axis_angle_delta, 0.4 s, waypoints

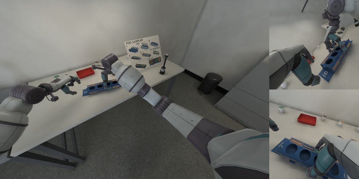R 840 -20 31, -19 24 -95, 98 -1 -20, 55, tips 23 7 154, 21 109 155, 9 56 79. L 823 175 89, 38 -26 -89, -73 50 -46, 37, tips 22 -18 153, 22 -97 155, 8 -55 93. Base. Head -23 45. Camera 226 -31 539, 65 -27 -71, -39 -92 0

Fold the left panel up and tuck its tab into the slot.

right position: 1.7 0.1 0.7; rotation: 0.99 -0.10 0.03 3.1; gripper: 3.8; thumb: 0.1 3.0 -0.2; index: 0.3 -3.1 -0.2; middle: 0.0 0.0 0.0
left position: 0.5 0.6 -2.1; rotation: -0.44 -0.58 0.69 16.5; gripper: 3.3; thumb: 0.0 -0.2 0.0; index: 0.0 0.4 0.0; middle: 0.0 0.1 0.0
base: 0.0 0.0 0.0
